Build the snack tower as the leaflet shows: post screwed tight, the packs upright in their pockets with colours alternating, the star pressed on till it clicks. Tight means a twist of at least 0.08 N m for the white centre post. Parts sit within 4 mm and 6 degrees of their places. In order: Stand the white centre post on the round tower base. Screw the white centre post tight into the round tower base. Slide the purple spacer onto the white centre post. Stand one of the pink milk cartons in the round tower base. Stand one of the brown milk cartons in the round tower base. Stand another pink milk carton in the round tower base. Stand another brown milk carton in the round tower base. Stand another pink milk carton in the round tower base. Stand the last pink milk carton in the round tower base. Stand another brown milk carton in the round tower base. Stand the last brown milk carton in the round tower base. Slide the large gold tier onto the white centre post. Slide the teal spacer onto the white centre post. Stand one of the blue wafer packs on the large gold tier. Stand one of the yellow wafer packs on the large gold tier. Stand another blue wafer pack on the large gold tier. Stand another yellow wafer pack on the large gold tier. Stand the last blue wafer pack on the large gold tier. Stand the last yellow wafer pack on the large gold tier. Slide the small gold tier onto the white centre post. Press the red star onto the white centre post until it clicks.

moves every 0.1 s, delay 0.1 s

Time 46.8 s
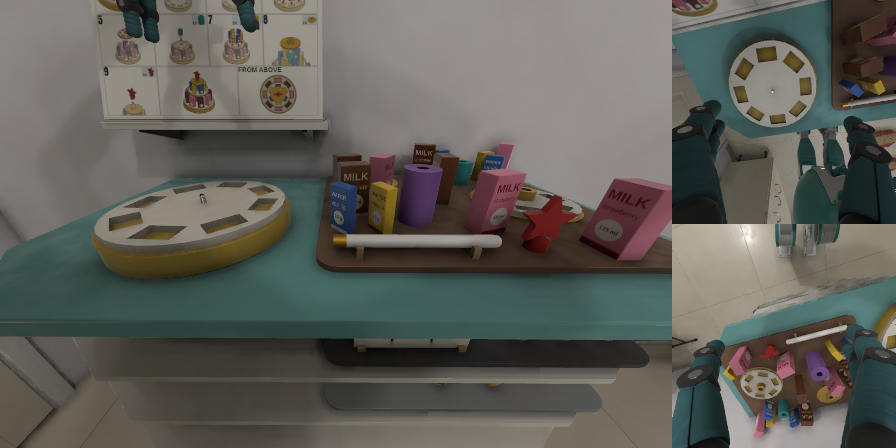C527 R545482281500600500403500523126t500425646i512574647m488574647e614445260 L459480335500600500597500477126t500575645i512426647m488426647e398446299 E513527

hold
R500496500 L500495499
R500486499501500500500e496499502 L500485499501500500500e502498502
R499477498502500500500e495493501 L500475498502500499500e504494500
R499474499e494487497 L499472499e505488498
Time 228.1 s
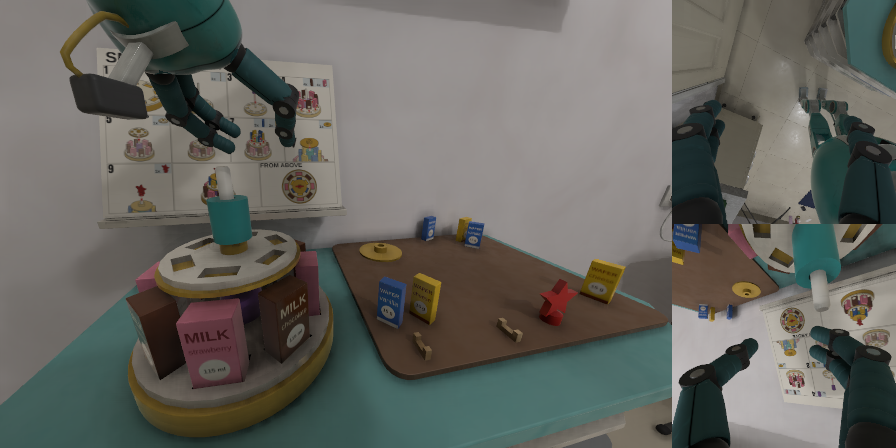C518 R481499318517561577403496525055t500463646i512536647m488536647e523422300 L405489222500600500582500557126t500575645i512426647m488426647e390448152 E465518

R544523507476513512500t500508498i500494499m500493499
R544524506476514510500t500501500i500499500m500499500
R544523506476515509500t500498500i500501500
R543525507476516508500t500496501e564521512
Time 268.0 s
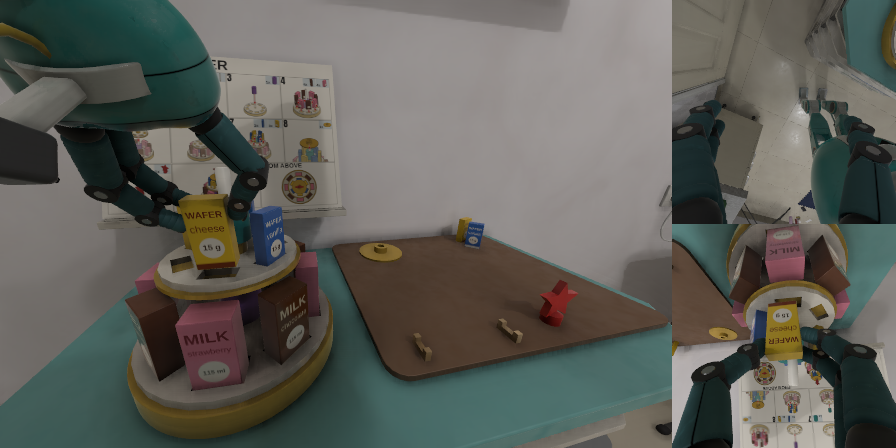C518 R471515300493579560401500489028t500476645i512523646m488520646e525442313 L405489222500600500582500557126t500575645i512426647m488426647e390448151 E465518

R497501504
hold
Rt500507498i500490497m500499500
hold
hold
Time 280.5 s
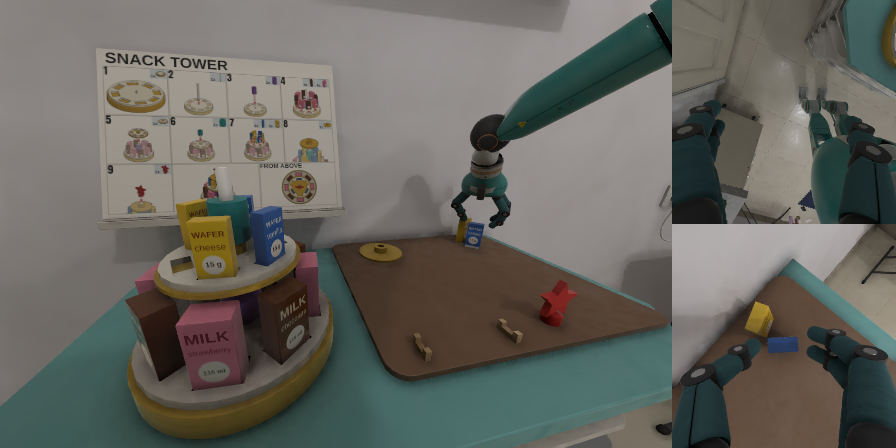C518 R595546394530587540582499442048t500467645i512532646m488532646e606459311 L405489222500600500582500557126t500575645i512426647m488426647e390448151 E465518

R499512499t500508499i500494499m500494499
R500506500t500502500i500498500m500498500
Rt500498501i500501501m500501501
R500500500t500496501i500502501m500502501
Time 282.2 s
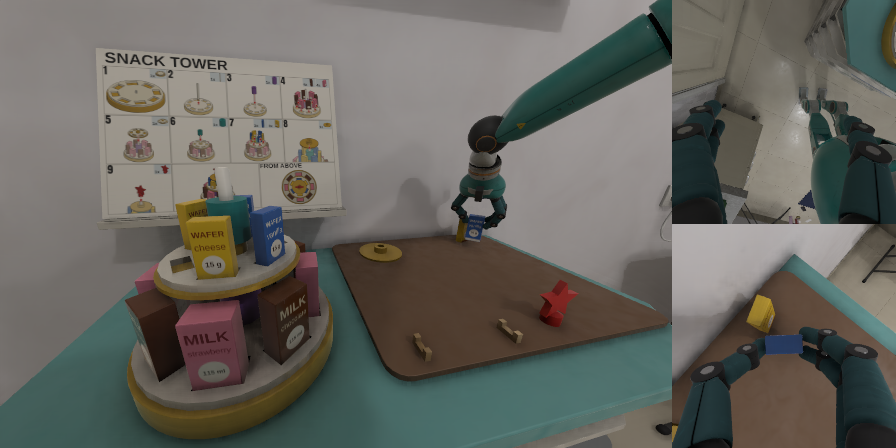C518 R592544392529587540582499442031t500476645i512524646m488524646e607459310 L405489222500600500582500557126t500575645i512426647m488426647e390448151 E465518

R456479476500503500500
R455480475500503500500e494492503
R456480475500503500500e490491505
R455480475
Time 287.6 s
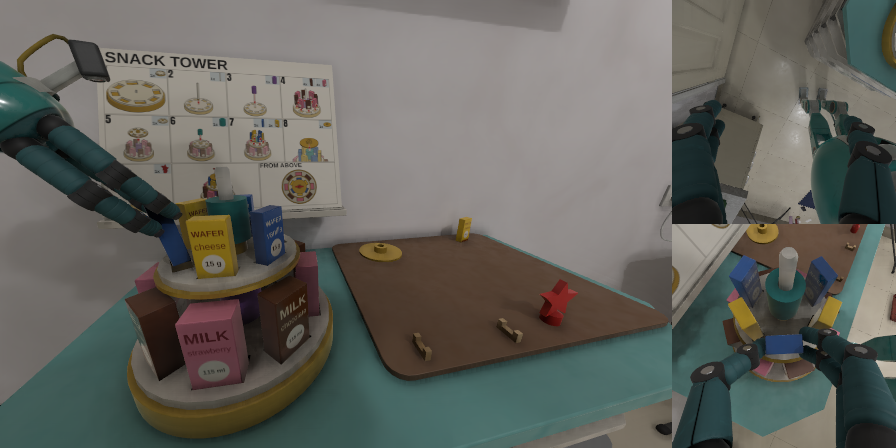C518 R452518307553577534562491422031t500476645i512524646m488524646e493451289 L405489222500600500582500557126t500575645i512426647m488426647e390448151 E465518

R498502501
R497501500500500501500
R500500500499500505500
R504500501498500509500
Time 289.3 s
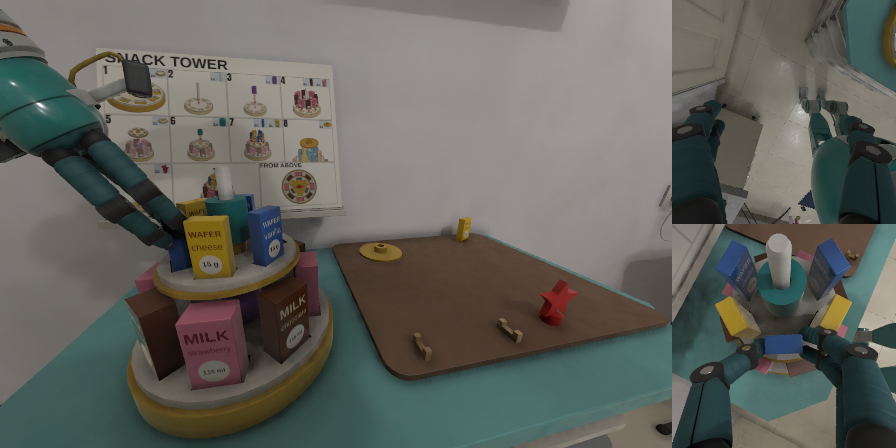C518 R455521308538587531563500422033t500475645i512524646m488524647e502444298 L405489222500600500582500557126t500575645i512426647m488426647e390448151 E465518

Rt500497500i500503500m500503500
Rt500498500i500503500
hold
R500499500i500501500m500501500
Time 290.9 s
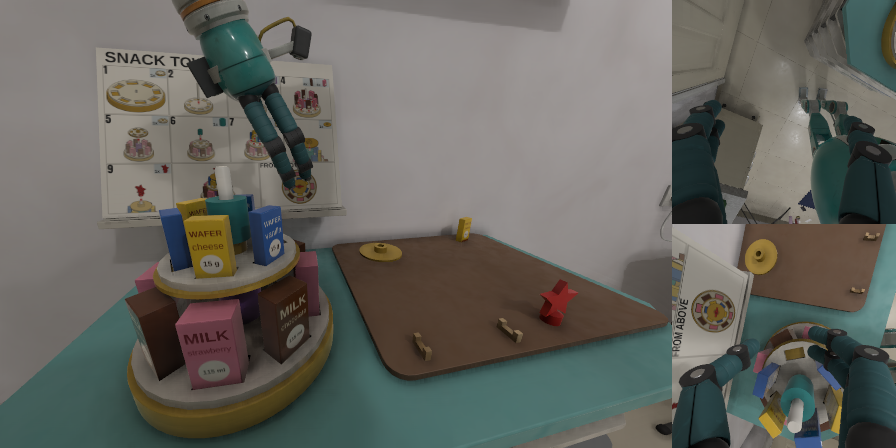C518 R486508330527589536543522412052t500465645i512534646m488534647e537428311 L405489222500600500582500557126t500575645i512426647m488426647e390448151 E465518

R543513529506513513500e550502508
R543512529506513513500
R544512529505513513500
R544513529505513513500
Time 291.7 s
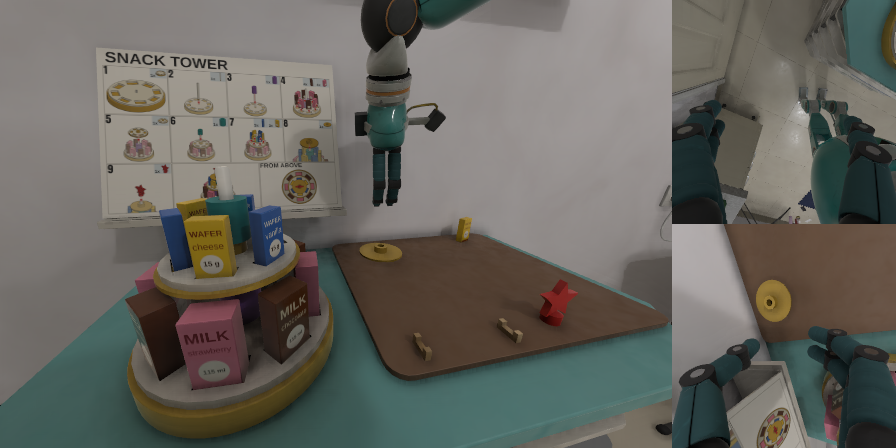C518 R524519356507590543493544410052t500465645i512534646m488534647e584436314 L405489222500600500582500557126t500575645i512426647m488426647e390448151 E465518

R544513529503513514500
R543512529503512514500
R543512529502512514500
R543513529501513514500
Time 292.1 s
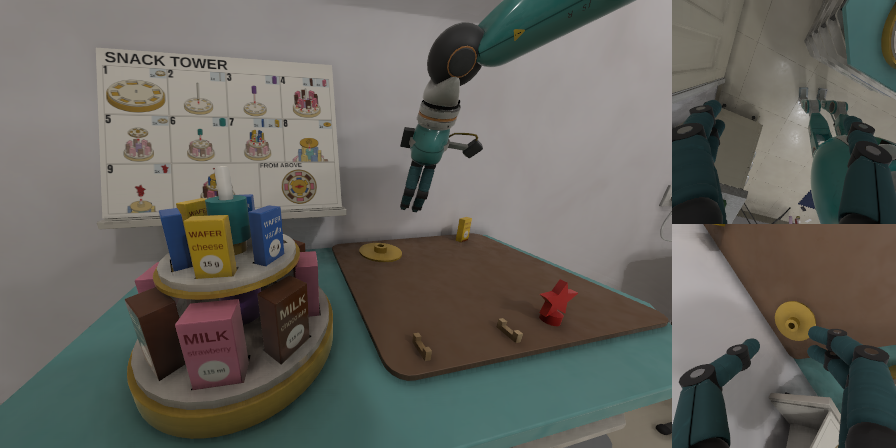C518 R543524369496589546466543416052t500465645i512534646m488534647e604445308 L405489222500600500582500557126t500575645i512426647m488426647e390448151 E465518

R543513529501513514500
R543512529501512515500
R543513529500512515500
R543513529500512515500
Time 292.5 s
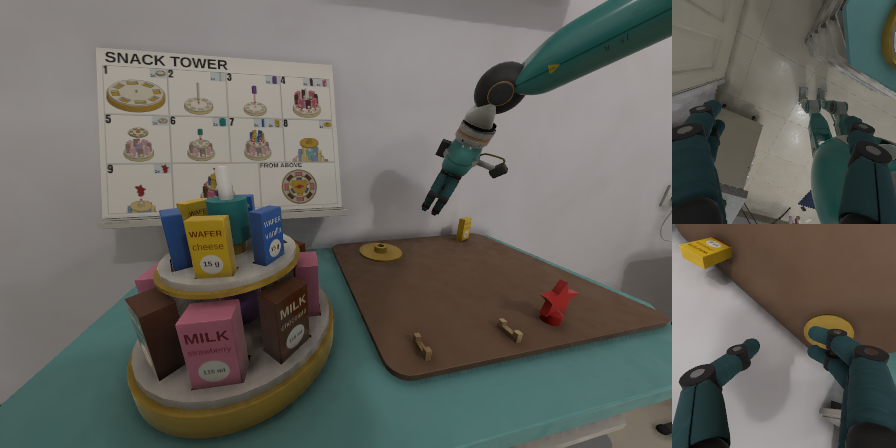C518 R562530382486586549442533425052t500465645i512534646m488534647e614450301 L405489222500600500582500557126t500575645i512426647m488426647e390448151 E465518

R542512528500512514500
R541511527499511513500
R538511526498510513500e497509508
R535510524498510512500e497513508
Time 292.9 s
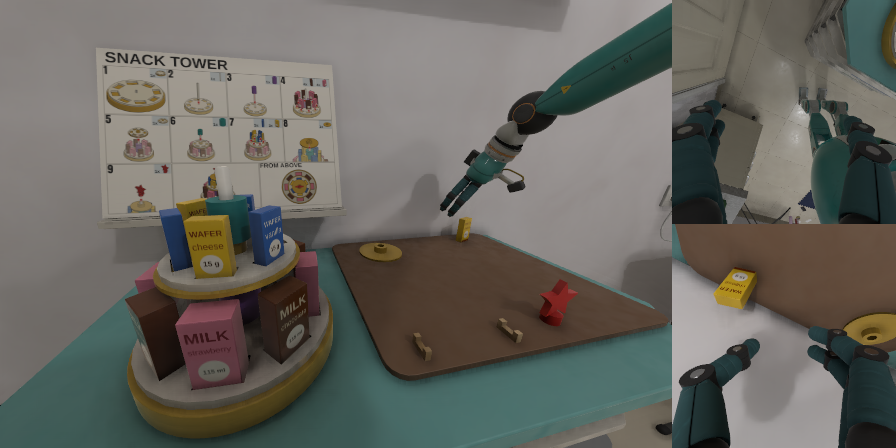C518 R580535394477583550425518436052t500465645i512534646m488534647e615453301 L405489222500600500582500557126t500575645i512426647m488426647e390448151 E465518

R534511523499509512500
R529509520499508511500
R522506516499506509500
R512503508
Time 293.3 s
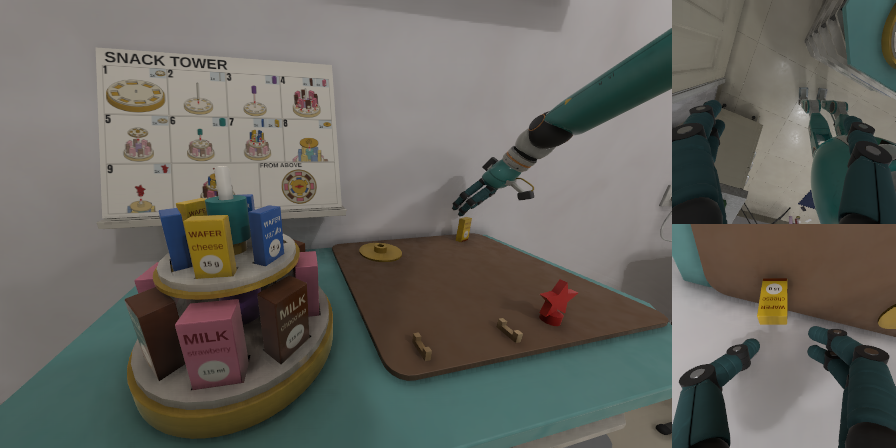C518 R593539404469580552416502446052t500465645i512534646m488534647e613459305 L405489222500600500582500557126t500575645i512426647m488426647e390448151 E465518

R503501502500501501500
hold
hold
R500508501500501500500
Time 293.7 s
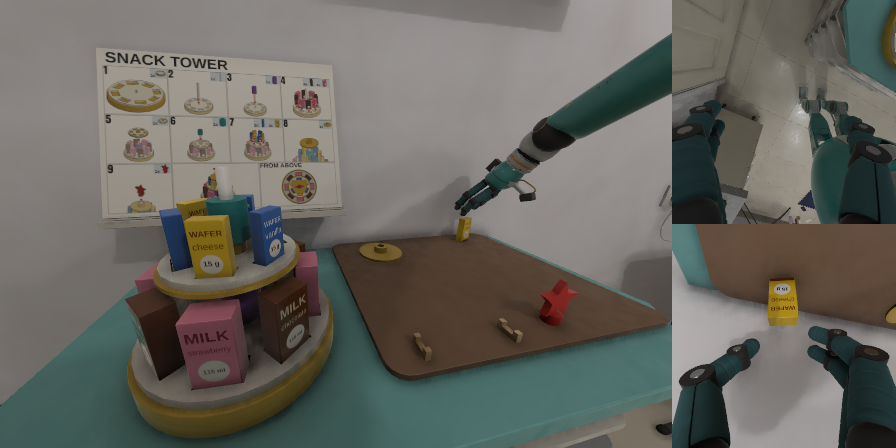C518 R595540405468579552415500448052t500465645i512534646m488534647e612461307 L405489222500600500582500557126t500575645i512426647m488426647e390448151 E465518

R499516502500502500500t500504500i500497500m500497500
R499520502t500503500i500498500
R500519501i500497500
R500517499t500503500i500497500m500497500
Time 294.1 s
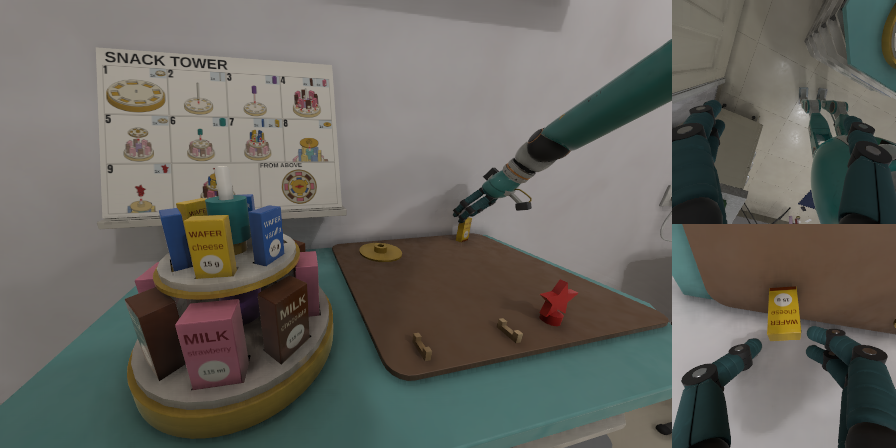C518 R595546406469579553414500449047t500467645i512532646m488532647e611464308 L405489222500600500582500557126t500575645i512426647m488426647e390448151 E465518

R500513499t500507499i500494499m500494499
R500507500t500506500i500494500m500493500
Ri500491500m500495500
Rt500503501i500496501m500496501
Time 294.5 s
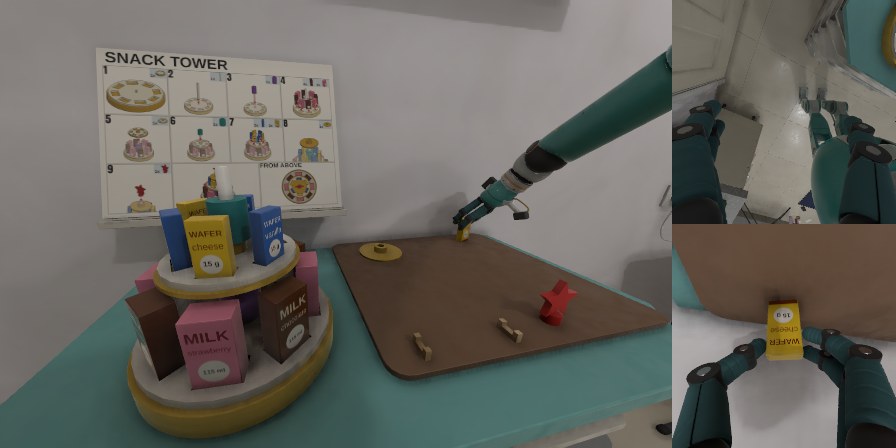C518 R595551406469579553414500449036t500473645i512526646m488526646e610467310 L405489222500600500582500557126t500575645i512426647m488426647e390448151 E465518

Rt500501500i500499500m500495500
Rt500502499i500499499m500498499
Rt500507498i500495498m500496498
Rt500511497i500492498m500494498
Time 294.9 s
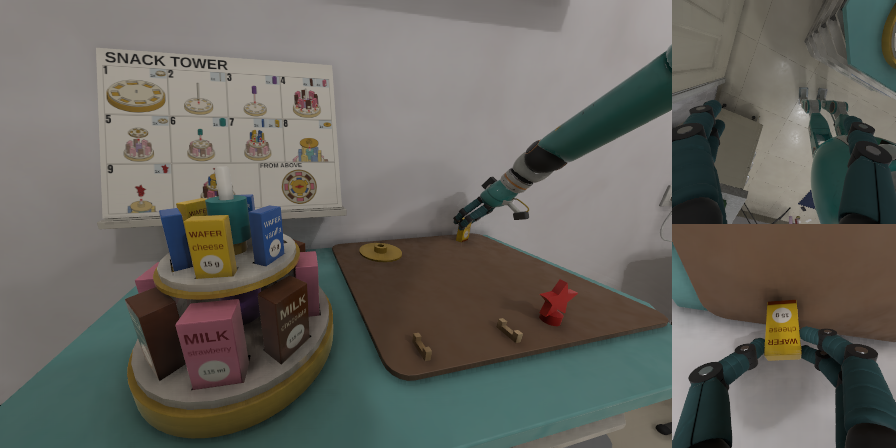C518 R595551406469579553414500449033t500474645i512524646m488523647e610467310 L405489222500600500582500557126t500575645i512426647m488426647e390448151 E465518

R499498499t500508498i500494499m500495499
R494489496i500493499m500495499
R486480491500499500500
R473480482498492497500t500507498
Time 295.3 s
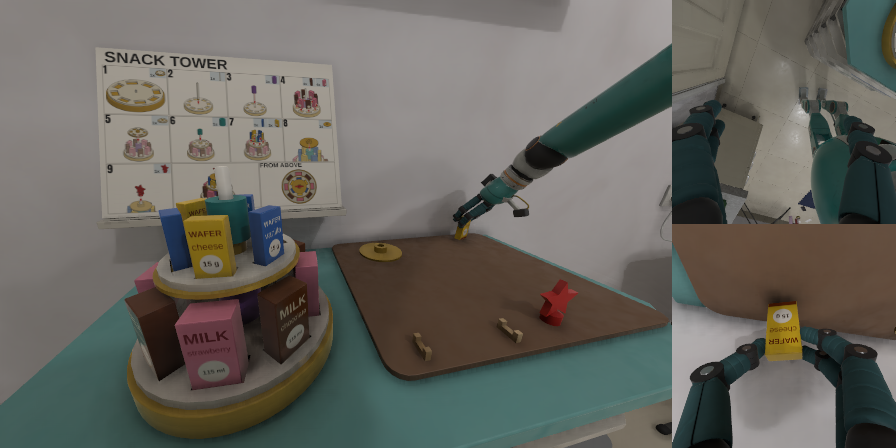C518 R593548404469579553414500449030t500475645i512524646m488522646e610465309 L405489222500600500582500557126t500575645i512426647m488426647e390448151 E465518

R461484474496485495500
R457487471496482494500
R456488471496481495500t500508498i500492498m500495499
R456487471496480496500t500507498i500493498m500496499
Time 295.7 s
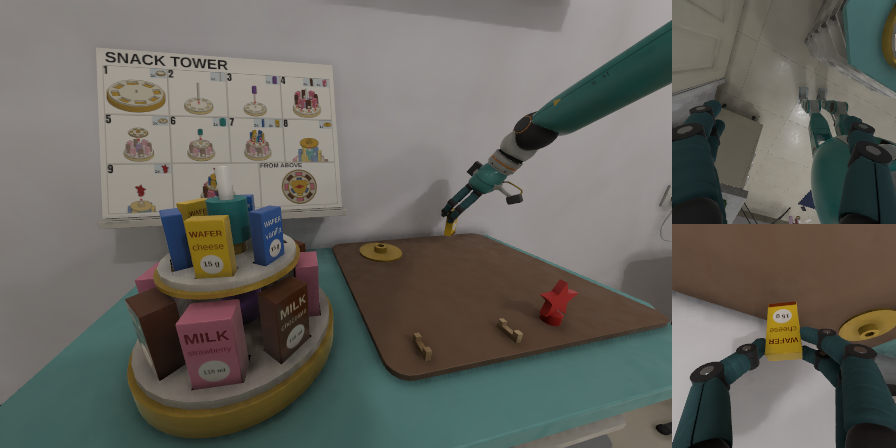C518 R576541393465584542427504432030t500475645i512524646m488522646e613457305 L405489222500600500582500557126t500575645i512426647m488426647e390448151 E465518

R456487471496480496500
R456487471496480496500t500508498i500492498
R455487471496479497500t500507498i500493498
R455487471497479498500
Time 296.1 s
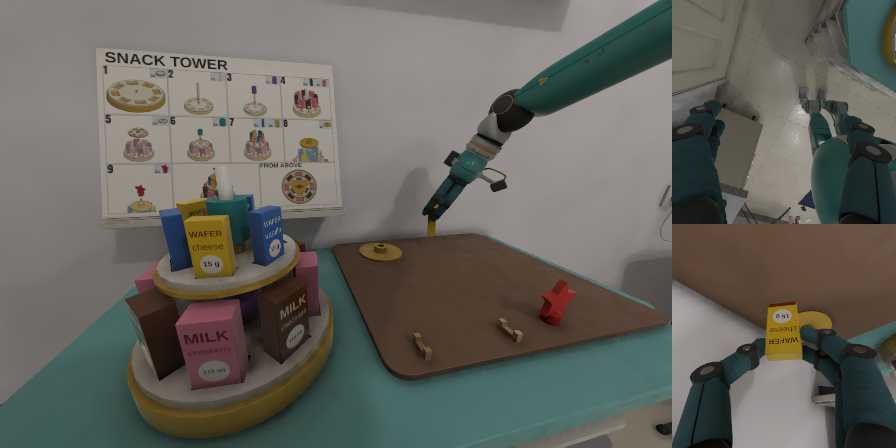C518 R557535380460588526451503413030t500476645i512524646m488522646e613455304 L405489222500600500582500557126t500575645i512426647m488426647e390448151 E465518

R456488471497480499500
R456488471497480500500e487497509
R455488470497480501500e486496510
R455487471497479501500e485497511
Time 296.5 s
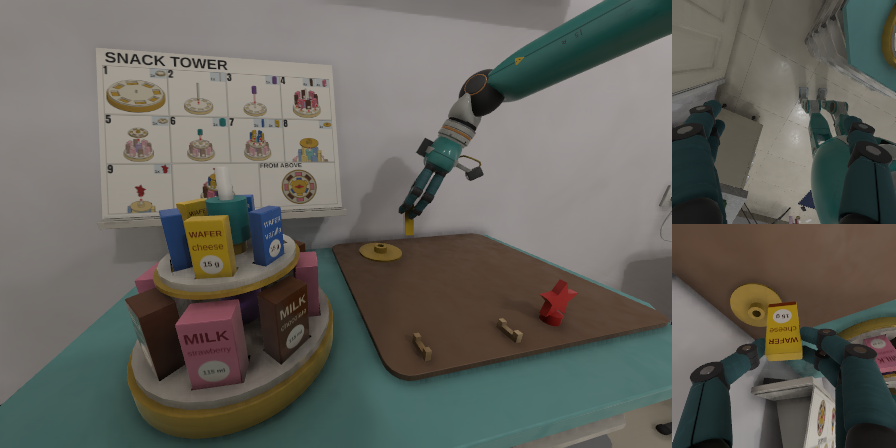C518 R537530366456589509480500402030t500475645i512524646m488522646e610454307 L405489222500600500582500557126t500575645i512426647m488426647e390448151 E465518

R456488471497479502500e483499513
R455487471498480503500
R456488471498480503500
R456487471498480504500
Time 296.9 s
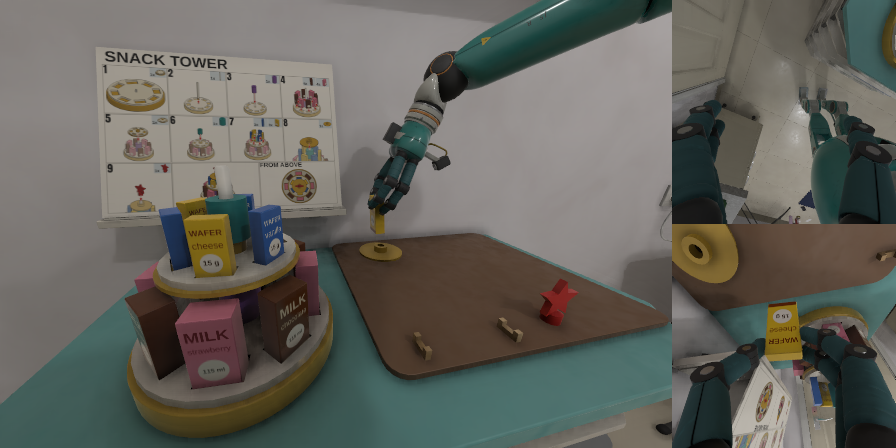C518 R517524353453588492512497401030t500476645i512524646m488522646e602452312 L405489222500600500582500557126t500575645i512426647m488426647e390448151 E465518

R455488471498480505500
R455488471498480505500
R456488471498481506500e471500513
R456488471498481507500
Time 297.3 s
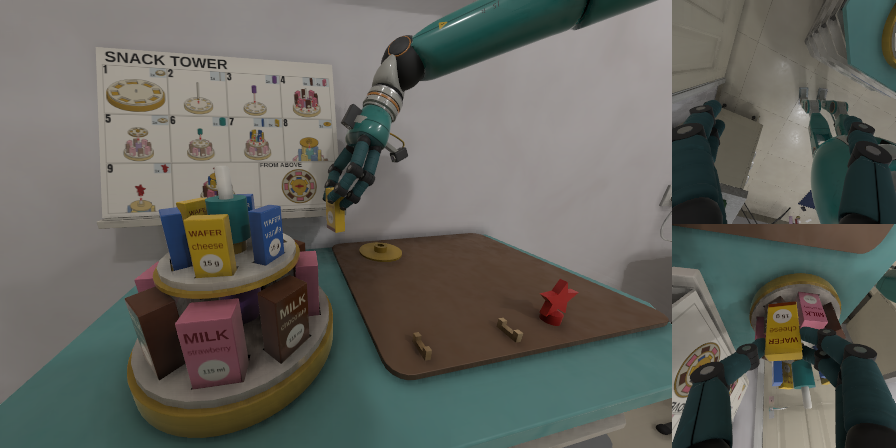C518 R498518339452584475541496409030t500475645i512524646m488522646e591453318 L405489222500600500582500557126t500575645i512426647m488426647e390448151 E465518

R457489472498482507500
R466495477498487505500
R476500485499492504500
R488502493
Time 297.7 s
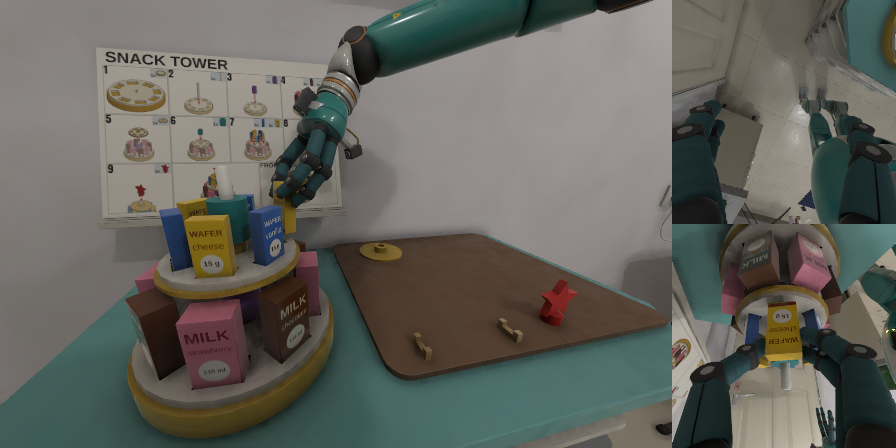C518 R481515328453580462561499421030t500475645i512524646m488522646e578455323 L405489222500600500582500557126t500575645i512426647m488426647e390448151 E465518

R497501498
hold
R501501500
hold
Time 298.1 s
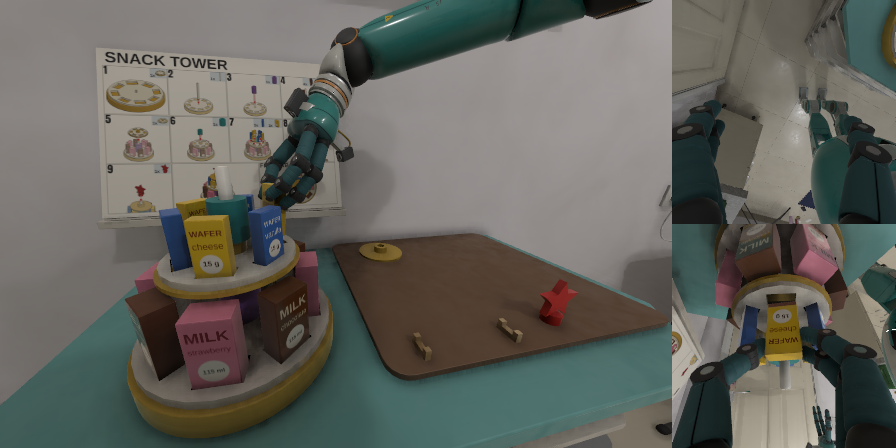C518 R479515327452579461563500422030t500475645i512524646m488522646e576456324 L405489222500600500582500557126t500575645i512426647m488426647e390448151 E465518

hold
hold
R500501501499502499500
R500503502497506498500
R500504503495508498500
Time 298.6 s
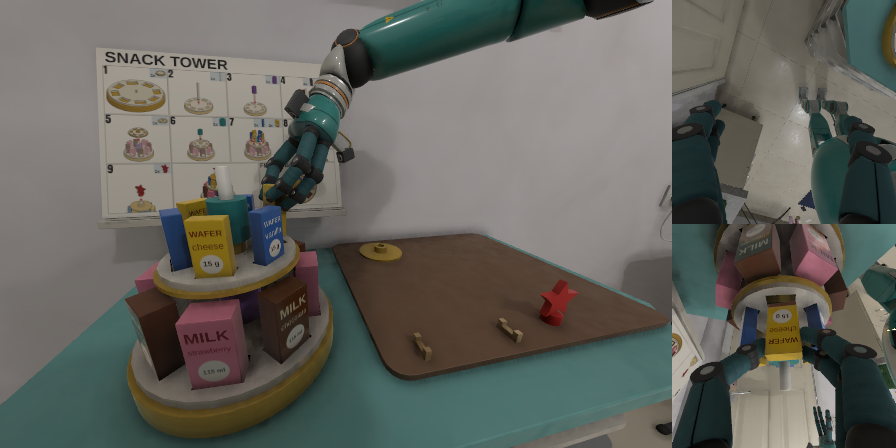C518 R479516327452579461562499421030t500475645i512524646m488522646e576456324 L405489222500600500582500557126t500575645i512426647m488426647e390448151 E465518

R502504504494506500500
R502503505493503503500
R502503504493501504500i500492498m500497500
R501504502
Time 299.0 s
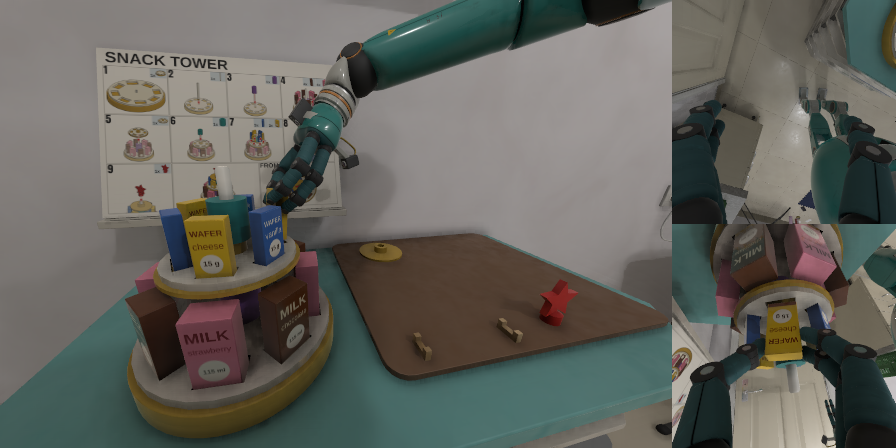C518 R480517329449575459555492417030t500475645i512523646m488522646e577458324 L405489222500600500582500557126t500575645i512426647m488426647e390448151 E465518

R500504501
R500502502
R500501502502499499500
R499500499505499497500
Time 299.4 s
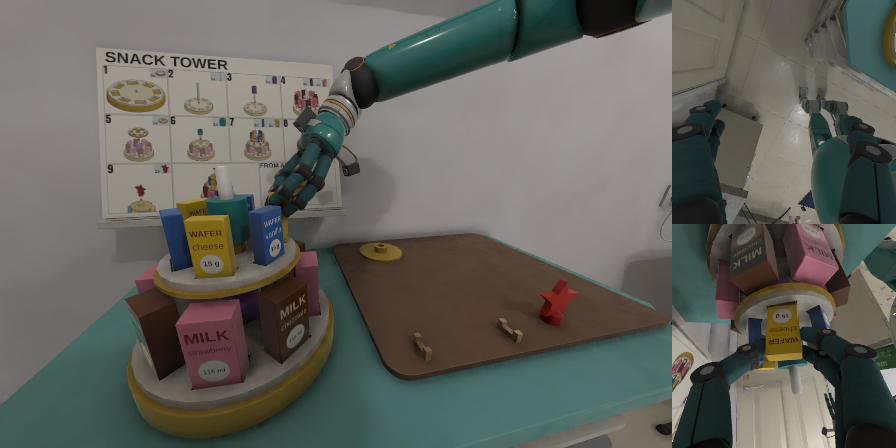C518 R480519330447573456555490417030t500476645i512523646m488522647e577460324 L405489222500600500582500557126t500575645i512426647m488426647e390448151 E465518

R498500496508500496500
R497500494509500496500
R498501495509500496500
R498501495508500496500
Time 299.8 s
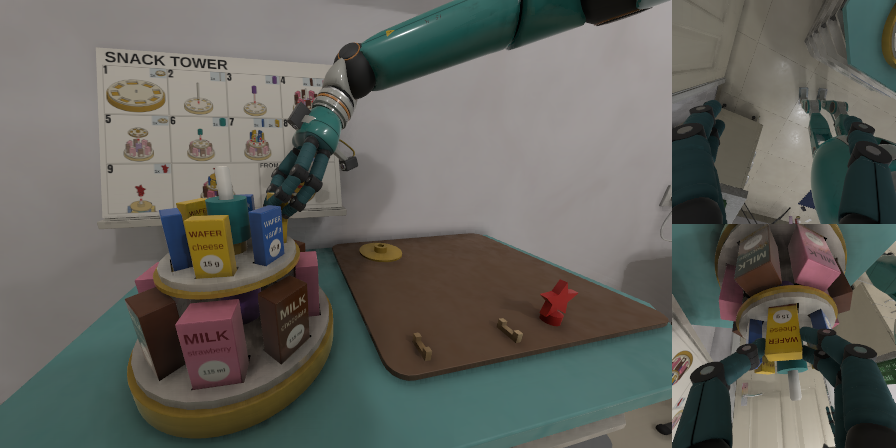C518 R479519328451579464555496417030t500476645i512523646m488521647e576457324 L405489222500600500582500557126t500575645i512426647m488426647e390448151 E465518

R498503496505500497500
R499505497e496496500
R500504499
hold
